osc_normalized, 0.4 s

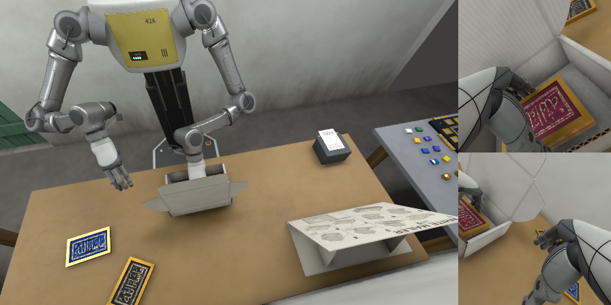R 550 -152 163, 8 3 -100, 96 27 9, 104, tips 9 -11 133, 25 113 135, 7 113 135, -11 113 131. L 610 98 30, 2 0 -100, -100 -2 -2, 93, tips 10 1 134, 25 -108 135, 7 -108 135, -11 -109 132. Base. Camera 1005 153 877, -54 11 -83, 20 98 0

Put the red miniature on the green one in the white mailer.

[0.000, 0.000, 0.000, 0.000, 0.000, 0.000, -1.00, 0.000, 0.000, 0.000, 0.000, 0.000, 0.000, 0.000, 0.000, 0.000, 0.000, 0.000, 0.000, 0.000, 0.000, 0.000, 0.000, 0.000, 0.000, -0.86, -0.002, 0.076, 0.001, 0.004, -0.047, -0.008, 0.000, -0.035, -0.003, 0.000, -0.025, -0.001, 0.000, 0.000, 0.000]
